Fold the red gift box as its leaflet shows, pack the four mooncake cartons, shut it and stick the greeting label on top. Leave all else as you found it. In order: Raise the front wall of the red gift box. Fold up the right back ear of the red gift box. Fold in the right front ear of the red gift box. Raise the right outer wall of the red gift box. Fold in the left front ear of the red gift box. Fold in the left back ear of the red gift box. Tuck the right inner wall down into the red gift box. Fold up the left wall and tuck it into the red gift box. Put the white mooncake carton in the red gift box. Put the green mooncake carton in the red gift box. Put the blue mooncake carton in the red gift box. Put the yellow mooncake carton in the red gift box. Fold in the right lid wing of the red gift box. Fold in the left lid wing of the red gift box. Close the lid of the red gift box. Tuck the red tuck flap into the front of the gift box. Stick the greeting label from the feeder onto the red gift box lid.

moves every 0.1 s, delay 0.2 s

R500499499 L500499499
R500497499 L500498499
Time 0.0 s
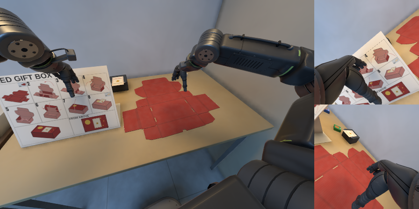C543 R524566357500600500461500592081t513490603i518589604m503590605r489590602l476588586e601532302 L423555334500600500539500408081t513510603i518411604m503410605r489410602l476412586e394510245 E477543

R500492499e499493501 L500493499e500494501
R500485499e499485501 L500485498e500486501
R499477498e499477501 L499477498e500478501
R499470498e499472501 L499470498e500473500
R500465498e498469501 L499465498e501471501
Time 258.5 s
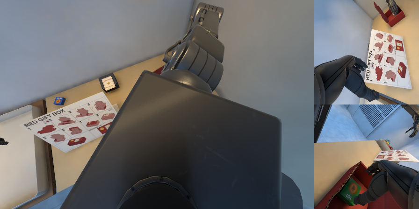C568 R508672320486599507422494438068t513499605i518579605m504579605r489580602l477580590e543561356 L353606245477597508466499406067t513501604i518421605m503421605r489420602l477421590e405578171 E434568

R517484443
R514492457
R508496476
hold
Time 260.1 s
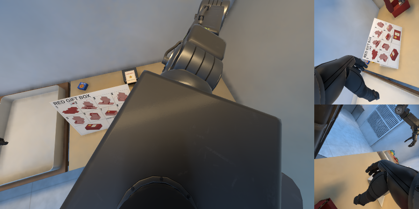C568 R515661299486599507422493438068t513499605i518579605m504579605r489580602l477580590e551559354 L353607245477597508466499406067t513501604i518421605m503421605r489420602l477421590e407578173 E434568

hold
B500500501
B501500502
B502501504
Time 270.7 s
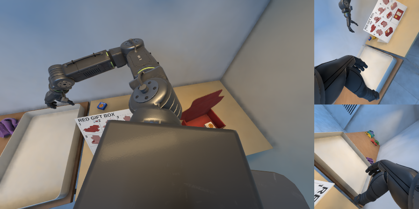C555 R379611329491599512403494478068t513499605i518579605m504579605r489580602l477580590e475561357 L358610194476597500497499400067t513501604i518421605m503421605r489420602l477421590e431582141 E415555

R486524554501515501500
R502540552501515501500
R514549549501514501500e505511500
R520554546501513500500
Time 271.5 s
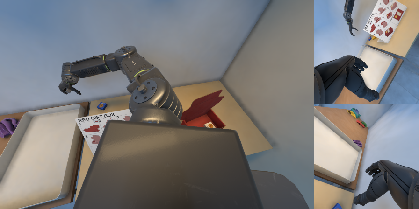C555 R371628361495599514401493509068t513499605i518579605m504579605r489580602l477580590e470567353 L358610194476597500497499400067t513501604i518421605m503421605r489420602l477421590e431582141 E415555

R523553541501512500500
R517538529
R511521516
R506508505501502500500
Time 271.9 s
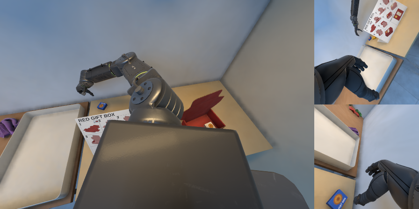C555 R377644373497599514402494521068t513499605i518579605m504579605r489580602l477580590e470574351 L358610194476597500497499400067t513501604i518421605m503421605r489420602l477421590e431582141 E415555

R503502501
hold
hold
R501501499 L501501499
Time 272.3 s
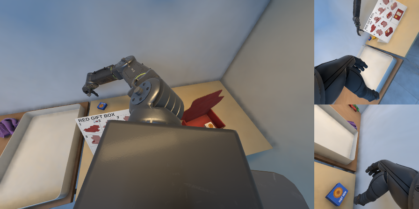C555 R381651379497599515404493526068t513499605i518579605m504579605r489580602l477580590e470576350 L358610194476597500497499400067t513501604i518421605m503421605r489420602l477421590e431582141 E415555

R501506499e497506500 L501506499e499507502
R501514499e498515500 L501515499e499516502
R501523499e498524499 L501524500e499524502
R501530499e497530497 L501531500e500528502
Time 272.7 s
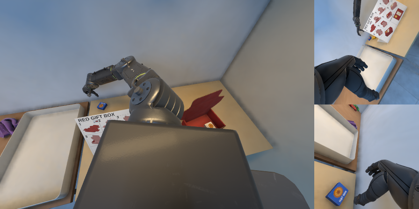C555 R381652379497599515404493526068t513499605i518579605m504579605r489580602l477580590e469576350 L358610194476597500497499400067t513501604i518421605m503421605r489420602l477421590e431581141 E415555

R501532499e496531497 L501532500e500529502
R501530499e497530498 L502530499e500529502
R501528499e498529498 L502529499e499529501
R501527499e498529499 L502528499e499528501
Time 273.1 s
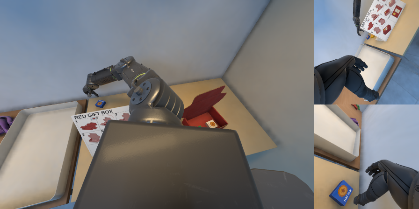C555 R381653379497599515404493526068t513499605i518579605m504579605r489580602l477580590e469575350 L358611194476597500497499400067t513501604i518421605m503421605r489420602l477421590e431581141 E415555

R501527499e499529499 L501527499e499528502
R501526499e499529499 L501526499e499528502
R501526499e499528499 L501526500e499527502
R502522500e500526501 L501523500e498525501
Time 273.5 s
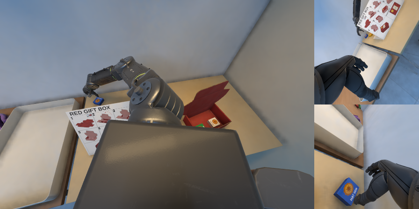C555 R380653379497599515404493526068t513499605i518579605m504579605r489580602l477580590e469575350 L358611194476597500497499400067t513501604i518421605m503421605r489420602l477421590e431581141 E415555

R502515500e501520502 L501516500e498520501
Re500511501
R501502499
hold
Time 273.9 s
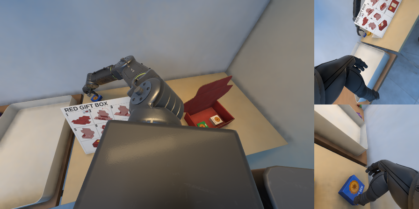C555 R381651379497599515404493526068t513499605i518579605m504579605r489580602l477580590e469575350 L358610194476597500497499400067t513501604i518421605m503421605r489420602l477421590e431581141 E415555

hold
R504513497500501500500
R506526495500502501500
R505534495
R503534497
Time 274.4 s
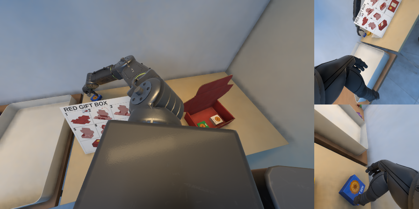C555 R381652379497599515404493527068t513499605i518579605m504579605r489580602l477580590e469576350 L358610194476597500497499400067t513501604i518421605m503421605r489420602l477421590e431582141 E415555

R502524498
hold
hold
hold
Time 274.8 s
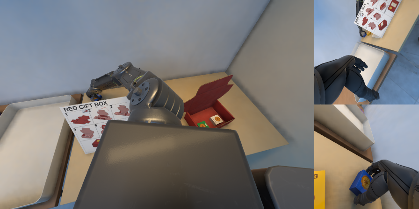C555 R382663378497599515404493528068t513499605i518579605m504579605r489580602l477580590e466582346 L358610194476597500497499400067t513501604i518421605m503421605r489420602l477421590e431582141 E415555

hold
Rt500502500i500498500m500497500r500497500l500498501
R501499499t500505500i500496500m500495500r500495500l500496502
Ri500496500r500495500
Rt500504500i500496500m500495500r500495500l500496501
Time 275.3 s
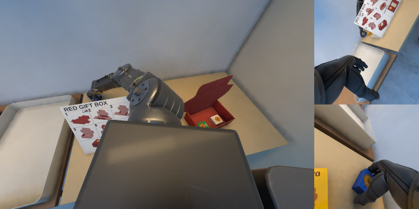C555 R382664378497599515404493528065t513500605i518578605m504578605r489578602l477579590e466583345 L358610194476597500497499400067t513501604i518421605m503421605r489420602l477421590e431582141 E415555

Rt500504500i500496500m500495500r500495500l500495501
Rt500504500i500496500m500495500r500495500l500494500
Rt500499500i500496500m499500500r500499500l500495500
Ri500499500m500501500r500501500l500496500
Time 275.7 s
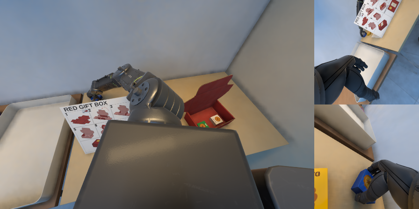C555 R382664378497599515404493528057t513504605i518574605m504573605r489573602l477574592e466583345 L358610194476597500497499400067t513501604i518421605m503421605r489420602l477421590e431582141 E415555

Rt500509500i500497500m500498499r500499500l500499500
Rt500519499i500494500m500495499r500498500
Rt501525497i500490499m500493499r500497500
Rt501522497l500499500
Rt501522497i500488499m500492499r500497500l500497500
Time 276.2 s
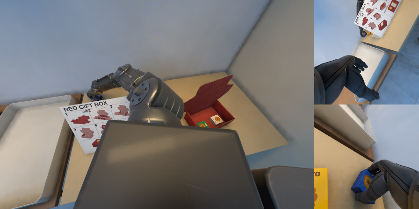C555 R382664378497599515404493528054t513505605i518572605m503572605r489572602l477569592e466583345 L358610194476597500497499400067t513501604i518421605m503421605r489420602l477421590e431582141 E415555

Rr500496500
Rl500498500
Rt500522497
hold
R501491499
R501478499
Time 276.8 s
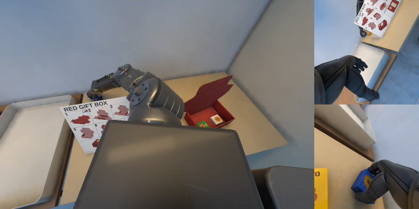C555 R382664378497599515404493528053t514506604i518572605m503572605r489572602l477567592e466583345 L358610194476597500497499400067t513501604i518421605m503421605r489420602l477421590e431582141 E415555

R501464499
R502456499 L502499499
R502461499
R502474499
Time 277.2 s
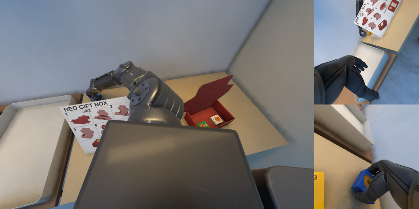C555 R382659378497599515404493528053t514506604i518572605m503572605r489572602l477567592e468580348 L358610194476597500497499400067t513501604i518421605m503421605r489420602l477421590e431582141 E415555

hold
Rt499522497m501492499
hold
hold
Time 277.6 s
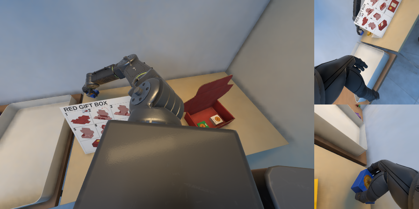C555 R382649378497599515404493528053t514506604i518572605m503572605r489572602l477567592e472575352 L358610194476597500497499400067t513501604i518421605m503421605r489420602l477421590e431582141 E415555

hold
R501495500e497495499 L501495499e499497502
R501488500e497488499 L501488499e499489502
R501479499e497479499 L501479500e499480502
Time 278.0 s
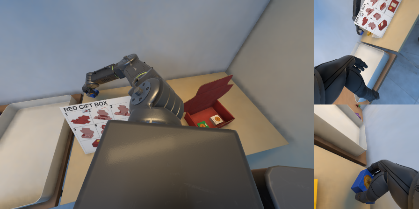C555 R382649378497599515404493528053t513506604i518572605m504572605r489572602l477567592e472575352 L358610194476597500497499400067t513501604i518421605m503421605r489420602l477421590e431582141 E415555

R501470499e498473500 L501471500e498473501
R501465499e500470501 L501466500e498470501
R501467499e500471500 L501467499e498471501
R502470499e499473500 L502470499e499472502
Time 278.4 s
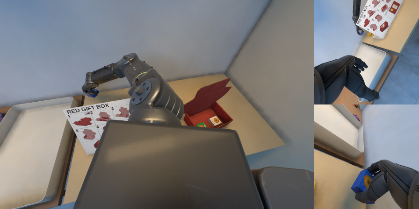C555 R382648378497599515404493528053t513506604i518572605m504572605r489572602l477567592e472575352 L358609194476597500497499400067t513501604i518421605m503421605r489420602l477421590e431583141 E415555

R502469499e499472499 L502470499e499472502
R502469499e498471499 L502471500e499471502
R501468499e498471499 L501469500e499469502
R501469499e497471499 L501470500e499469501
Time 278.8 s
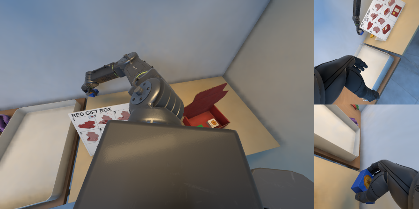C555 R382647378497599515404493528053t513506604i518572605m504572605r489572602l477567592e472573352 L358608194476597500497499400067t513501604i518421605m503421605r489420602l477421590e431581141 E415555

R501473499e496473498 L501474499e499471502
R501480499e495479497 L501481499e500477502
hold
hold
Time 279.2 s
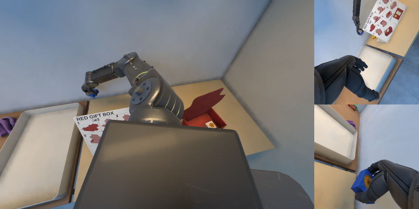C555 R382648378497599515404493528053t513506604i518572605m504572605r489572602l477567592e472575352 L358609194476597500497499400067t513501604i518421605m503421605r489420602l477421590e431582141 E415555

R501498499
hold
hold
R501478499
R501458499
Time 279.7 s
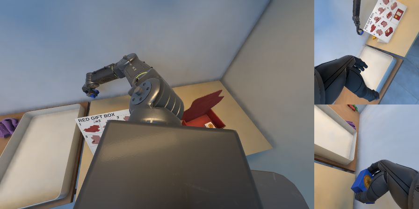C555 R382649378497599515404493528053t513506604i518572605m504572605r489572602l477567592e472574352 L358610194476597500497499400067t513501604i518421605m503421605r489420602l477421590e431582141 E415555

R501442500t498522497i499488499r501496500
R503437498
R505438492500496500500
R509443484501491500500
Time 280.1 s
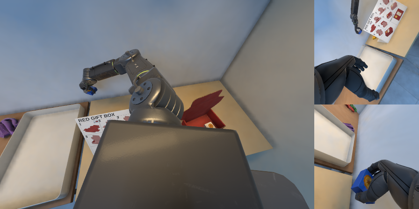C555 R382639378497599515404492528053t513506604i518571605m504571605r489572602l477567592e475570354 L358610194476597500497499400067t513501604i518421605m503421605r489420602l477421590e431582141 E415555

R514458473501485500500
R518474465501480500500
R520487459500477500500
R521495457500476500500t501522497
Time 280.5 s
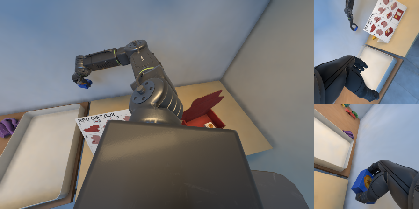C555 R384621374495599516403492521053t512506604i517571605m504571605r490572602l477567592e482562358 L358610194476597500497499400067t513501604i518421605m503421605r489420602l477421590e431582141 E415555

R522498456500476500500
R522499456501476500500
R522499456501475500500
R522500456500475500500
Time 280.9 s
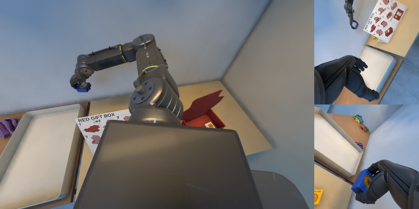C555 R389618361491598515400492495053t512506604i517571605m504571605r490572602l477567592e489558360 L358610194476597500497499400067t513501604i518421605m503421605r489420602l477421590e431582141 E415555

R522500456500475500500
R522499456500475500500
R522499455500475500500
R522499456501475501500
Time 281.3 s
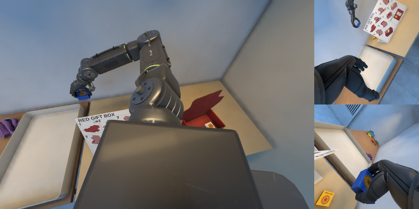C555 R396618347487598514405492469053t513506604i517571605m504571605r490572602l477567592e494556361 L358610194476597500497499400067t513501604i518421605m503421605r489420602l477421590e431582141 E415555

R521500456500475501500
R521500456500476501500
R521500456500476500500
R521499456501475500500
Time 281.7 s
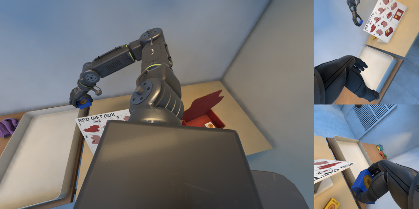C555 R402618333483598511418491444053t513506604i517571605m504571605r490572602l477567592e497554361 L358610194476597500497499400067t513501604i518421605m503421605r489420602l477421590e431582141 E415555

R521499456501475500500
R521499456501475500500
R522499456500475500500
R522499456500475500500
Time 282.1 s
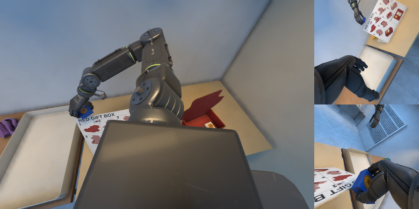C555 R409618319480598507436492424053t513506604i517571605m504571605r490572602l477567592e497554361 L358610194476597500497499400067t513501604i518421605m503421605r489420602l477421590e431582141 E415555

R521499456500475501500
R521500456501475501500
R521500456501476500500
R520499458501477500500e480509497
